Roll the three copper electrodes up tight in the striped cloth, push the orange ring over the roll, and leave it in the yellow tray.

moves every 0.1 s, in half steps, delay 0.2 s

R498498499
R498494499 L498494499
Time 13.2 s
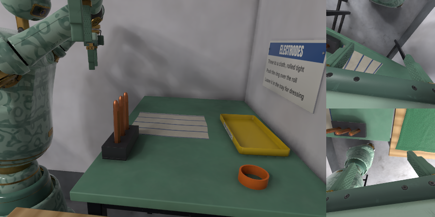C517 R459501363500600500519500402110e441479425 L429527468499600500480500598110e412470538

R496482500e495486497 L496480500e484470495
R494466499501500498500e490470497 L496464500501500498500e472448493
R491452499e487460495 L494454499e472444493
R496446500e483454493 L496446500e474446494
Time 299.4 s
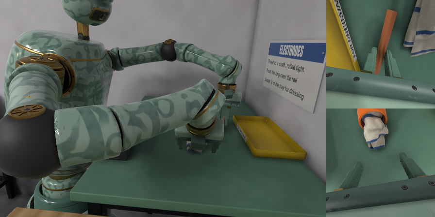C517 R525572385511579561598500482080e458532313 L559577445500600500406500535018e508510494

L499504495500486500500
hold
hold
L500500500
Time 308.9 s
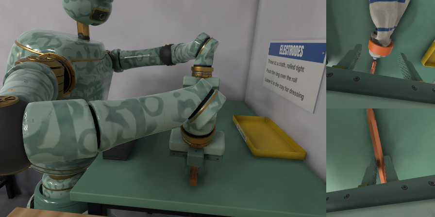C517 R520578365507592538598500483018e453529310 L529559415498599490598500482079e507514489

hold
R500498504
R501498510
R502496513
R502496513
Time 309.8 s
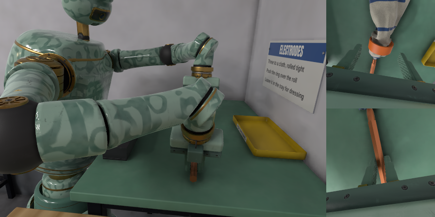C517 R521577369507592538598500483018e455529311 L529559415498599490598500482079e507514489

hold
R498496503
hold
hold
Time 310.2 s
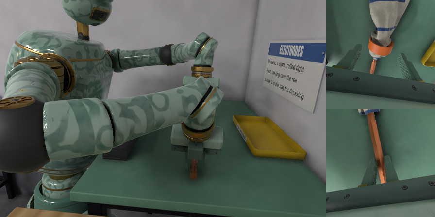C517 R521577371507592538598500483018e456529312 L529559415498599490598500482079e507514489

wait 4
R502494501503500499500
R505490503
R505490503504500500500
R502488504
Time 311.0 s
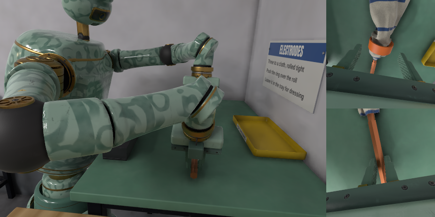C517 R522577371507592539598500483018e456529312 L529559415498599490598500482079e507514489

R501488503504502498500
R500488504
R500490504503500499500
R500490507
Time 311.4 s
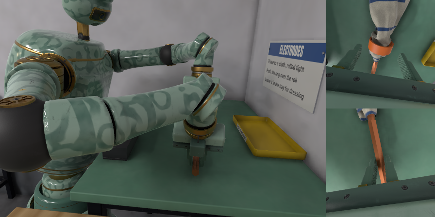C517 R522575371508591541598500482018e456529312 L529559415498599490598500482079e507514489

R501492510503500499500
R501494510503500499500
R500496504503500499500
hold
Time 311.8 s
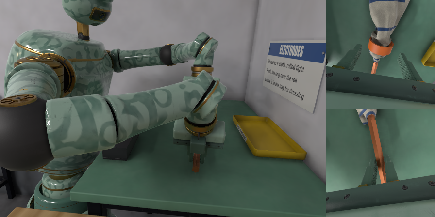C517 R523574373508590542598500482018e457528312 L529559415498599490598500482079e507514489

hold
R497496501
hold
R500496504
R501494510500500500500
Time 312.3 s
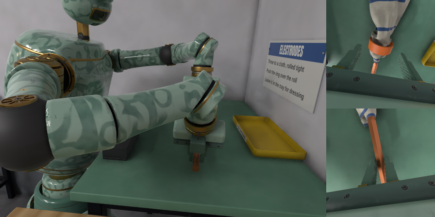C517 R523573373508590543598500482018e457529312 L529559415498599490598500482079e507514489

R502492513
R501492514499500502500
R499494513497500501500
R501494514
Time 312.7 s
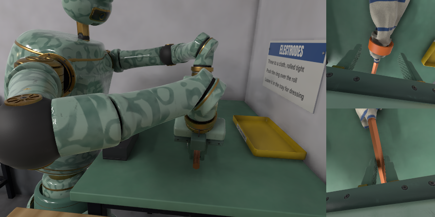C517 R523572376507590542598500482018e459528313 L529559415498599490598500482079e507514489

R500494516
R502494517500498500500
R502494517
R502496517498500499500
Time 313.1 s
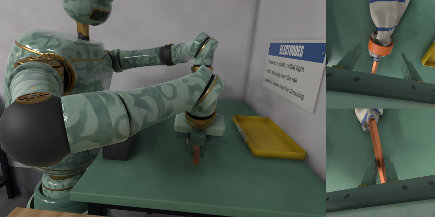C517 R524572379507591541598500482018e462528314 L529559415498599490598500482079e507514489

R500496516
R500494516499500502500
R502494517499500502500
R502496517498500499500
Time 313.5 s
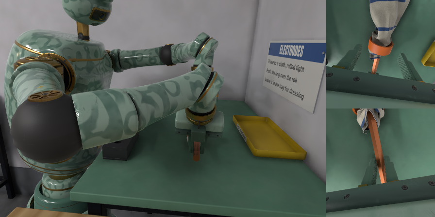C517 R524571383507592540598500482018e464528316 L529559415498599490598500482079e507514489

R500496512498500499500
R499496506
R499498502
hold
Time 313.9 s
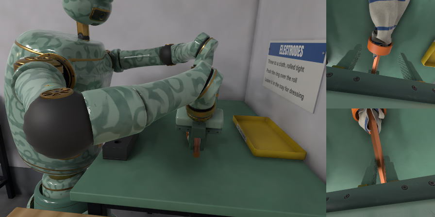C517 R525571385507592538598500482018e466527317 L529559415498599490598500482079e507514489

hold
hold
hold
hold
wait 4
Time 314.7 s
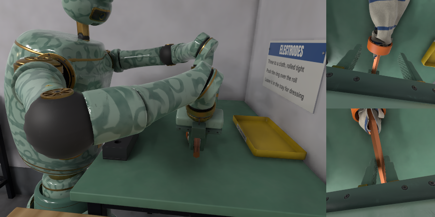C517 R525571385507592538598500482018e466527317 L529559415498599490598500482079e507514489

hold
R498496499
R495496488
R493496475
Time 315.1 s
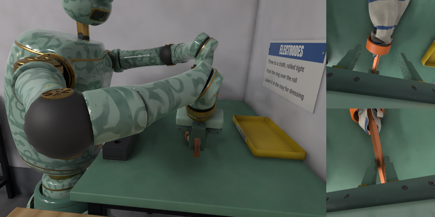C517 R525571385507592538598500482018e466527317 L529559415498599490598500482079e507514489

R493496468
R495496469
R494498471
R493498473
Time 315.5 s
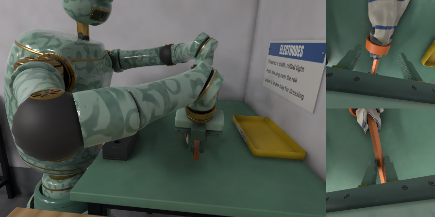C517 R524571380507592538598500482018e462527315 L529559415498599490598500482079e507514489

R492496470
R493496468
R494498466
R493500464
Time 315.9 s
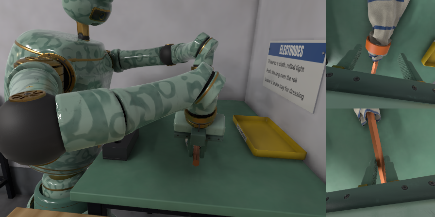C517 R522571373507592538598500482018e458527312 L529559415498599490598500482079e507514489

R493500457503500499500
R498502455
R521506464503500499500
R548510473503502499500e526500511
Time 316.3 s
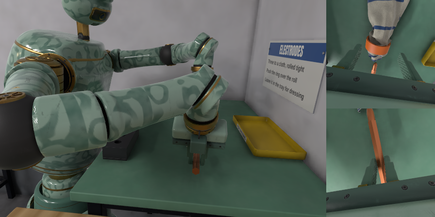C517 R521571364507592539598500482018e453528310 L529559415498599490598500482079e507514489

R567510481504502498500
R572510484504500498500
R572510488503500499500
R565512496
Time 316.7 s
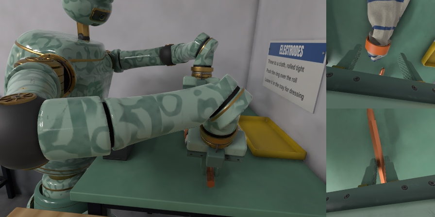C517 R533574358507591542598501482018e462529314 L529559415498599490598500482079e508514489

R551514509501502498500
R537512517
R518508513
R506504506
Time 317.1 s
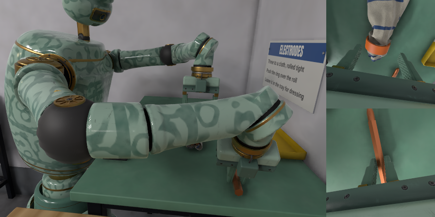C517 R546578358507590543598501482018e471531321 L529559415498599490598500482079e507514489

R499500502501500498500
R499500502
hold
hold
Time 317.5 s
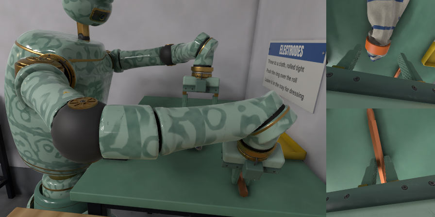C517 R547579359508590543598500482018e472532322 L529559415498599490598500482079e507514489

hold
R497498501500500500509 L498512511496500500503
R497498501500500500516 L498524520491500499504
L499528522490500501500
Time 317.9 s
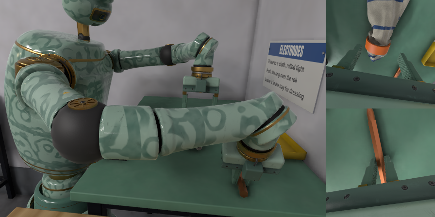C517 R547579359508590543598500482018e472532322 L529560416498599488598500482083e508515491

R499496502500500500509 L499528522489500503500
R499476502503500499500 L500528521489500503500
R494456510503498499515 L500526521490500501500
R476458533505498499500 L499516513495500501503
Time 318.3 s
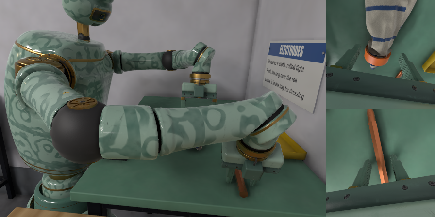C517 R547577359508590544598500482043e472531321 L529566421497598480598500482083e510522500

R457472558510500499515
R446482573513500498500e469494477
R442486580513500498516
R443486582513500498500
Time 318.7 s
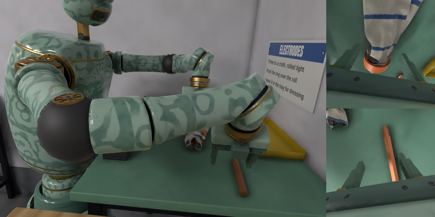C517 R539571370509587549598500482073e467529318 L529569422496597478598500482086e510525503

R447488583513500498503
R459496575
R472502567504500500500
R483506564
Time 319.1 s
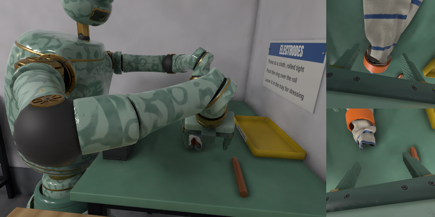C517 R529569388511583555598499482092e464529316 L529569422496597478598500482086e510525503

R489506558502498501500
R493504535
R496500511500500500503
hold
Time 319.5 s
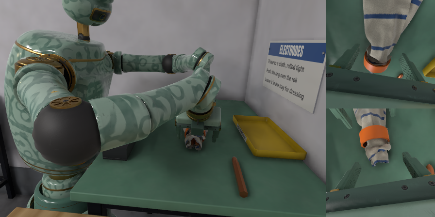C517 R526570399510582556598500482092e469531319 L529569423496597478598500482086e510525503

hold
hold
R500500500
hold
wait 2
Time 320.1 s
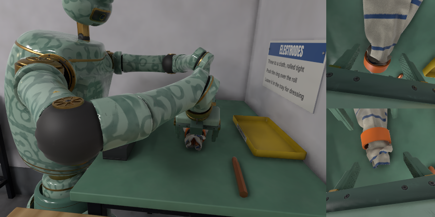C517 R526570399510582556598500482095e469531319 L529569423496597478598500482086e510525503

hold
hold
hold
hold
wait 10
